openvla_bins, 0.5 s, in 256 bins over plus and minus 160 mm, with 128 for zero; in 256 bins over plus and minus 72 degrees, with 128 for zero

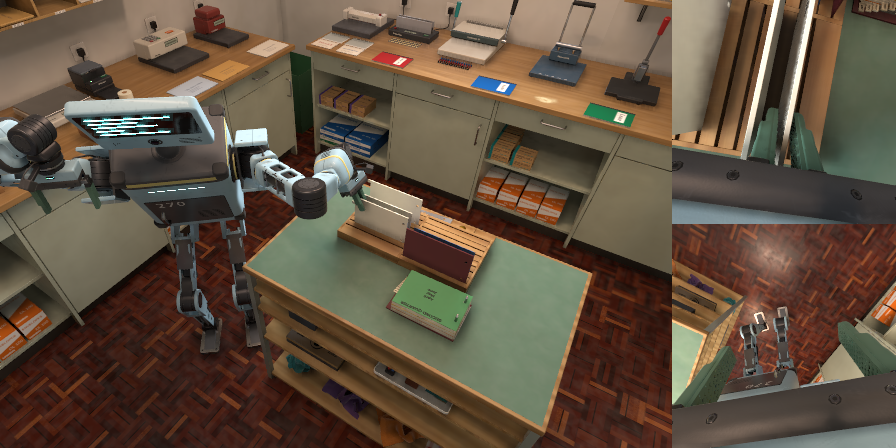R -670 -46 1113, 0 72 69, -99 11 -11, 110. L 98 -64 1575, 41 82 40, -55 58 -61, 14. Base. Camera 1166, 0 -72 -69

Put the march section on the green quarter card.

128 128 128 128 128 128 255 128 129 129 128 128 128 0 128 128 128
